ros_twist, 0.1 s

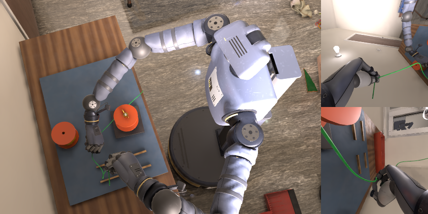R 665 105 900, 57 42 -71, -53 85 7, 0, tips 17 41 106, 20 50 108, 6 45 63, -10 43 56, -22 42 51. L 530 300 1395, 72 -16 -68, -7 95 -30, 0, tips 16 -44 125, 24 -52 126, 7 -48 126, -10 -43 56, -22 -42 51. Base. Camera 429 506 2355, -7 -36 -93, -99 15 1

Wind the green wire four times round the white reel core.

right_twist: {linear: {x: 0.000, y: 0.000, z: 0.000}, angular: {x: 0.00, y: 0.00, z: 0.00}}
right_gripper: {position: 0.000}
right_thumb: {thumb_x: 0.000, thumb_y: 0.000, thumb_z: 0.000}
right_index: {index_x: 0.000, index_y: 0.000, index_z: 0.000}
right_middle: {middle_x: 0.000, middle_y: 0.000, middle_z: 0.000}
right_ring: {ring_x: 0.000, ring_y: 0.000, ring_z: 0.000}
right_little: {little_x: 0.000, little_y: 0.000, little_z: 0.000}
left_twist: {linear: {x: 0.000, y: 0.000, z: 0.000}, angular: {x: 0.00, y: 0.00, z: 0.00}}
left_gripper: {position: 0.000}
left_thumb: {thumb_x: 0.000, thumb_y: 0.000, thumb_z: 0.000}
left_index: {index_x: 0.000, index_y: 0.000, index_z: 0.000}
left_middle: {middle_x: 0.000, middle_y: 0.000, middle_z: 0.000}
left_ring: {ring_x: 0.000, ring_y: 0.000, ring_z: 0.000}
left_little: {little_x: 0.000, little_y: 0.000, little_z: 0.000}
cmd_vel: {linear: {x: 0.000, y: 0.000}, angular: {z: 0.00}}
